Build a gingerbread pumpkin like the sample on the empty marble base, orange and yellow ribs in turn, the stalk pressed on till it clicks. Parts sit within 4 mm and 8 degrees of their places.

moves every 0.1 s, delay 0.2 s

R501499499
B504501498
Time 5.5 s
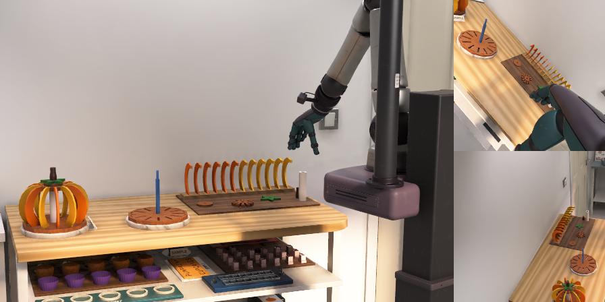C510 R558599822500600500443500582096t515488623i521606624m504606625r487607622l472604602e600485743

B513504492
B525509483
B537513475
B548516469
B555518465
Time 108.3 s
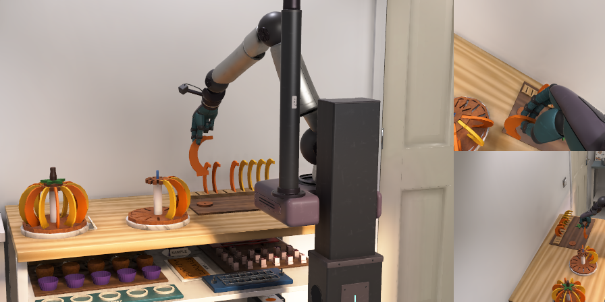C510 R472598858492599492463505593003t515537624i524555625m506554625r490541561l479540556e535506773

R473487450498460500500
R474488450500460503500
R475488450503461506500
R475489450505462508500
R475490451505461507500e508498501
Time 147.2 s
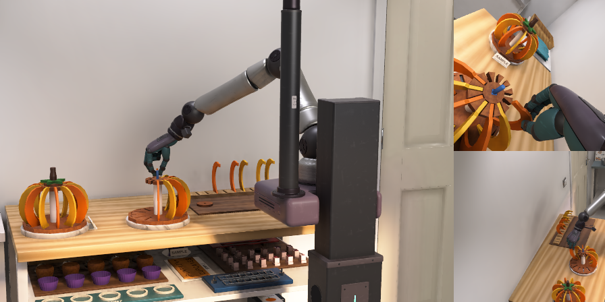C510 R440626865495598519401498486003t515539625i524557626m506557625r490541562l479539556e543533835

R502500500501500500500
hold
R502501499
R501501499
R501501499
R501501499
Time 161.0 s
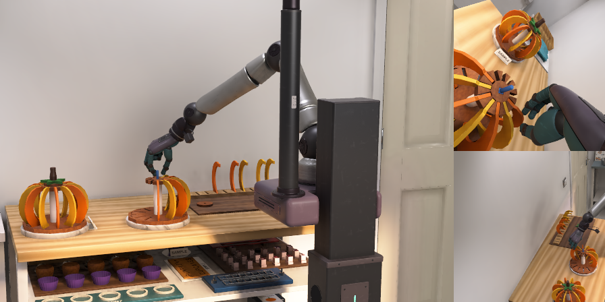C510 R443624864493595532401499484014t515532625i524561626m506561625r490541566l479539559e542528830

R558496561500496500500
R561498563501496500500
R561498564501496500500
R562498564501496499500
R561499564500496499500
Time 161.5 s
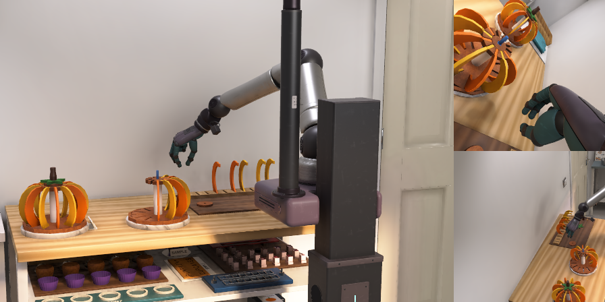C510 R464622887492594532402499479014t515533624i524562626m506562626r490541566l479539559e562534839

R561499564500496500500
R561499564500496500500
R561499563501496500500
R561499563501496499500
R559499561501496499500
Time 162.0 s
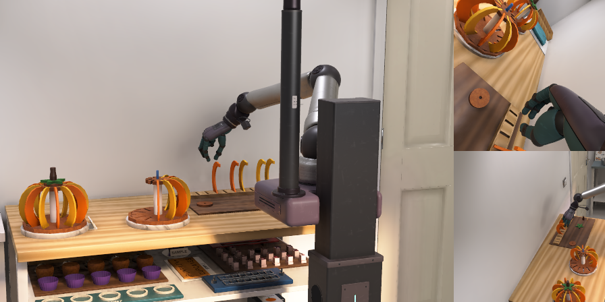C510 R488621914491594532404499474014t515533624i524562626m506562626r490541566l479539559e578547847

R553499555
R545501546501497500500
R535504535
R525508524
R515507514
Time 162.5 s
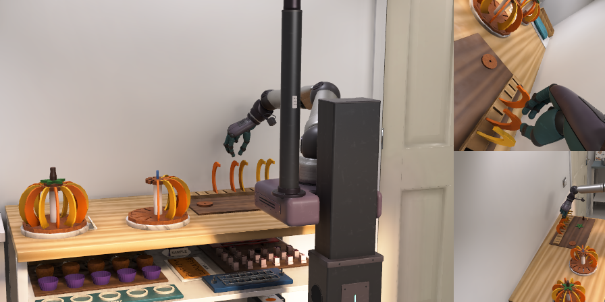C510 R509621937489594532405500469014t515533624i524562626m506562626r490541566l479539559e579561853

hold
hold
hold
hold
hold
hold
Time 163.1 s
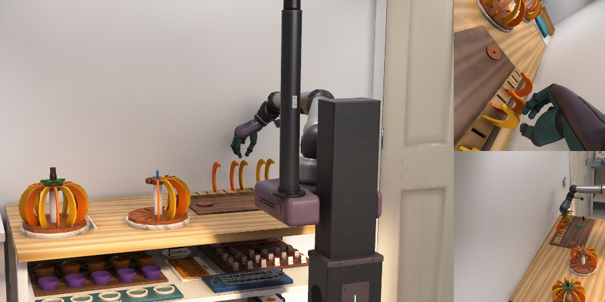C510 R514624943489594533405500468014t515533624i524562626m506562626r490541566l479539559e575568855

R499499498
hold
R499499498
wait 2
R500508499500499500500
R500517499
R500524499
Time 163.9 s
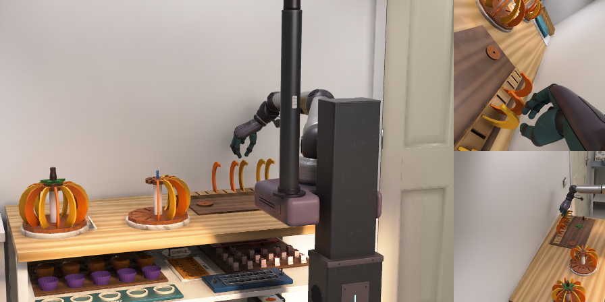C510 R514624942489594533405500468014t515533624i524562626m506562626r490541566l479539559e575567855

R500523499
R500516499
hold
hold
Rt500505500i500493499m500495500
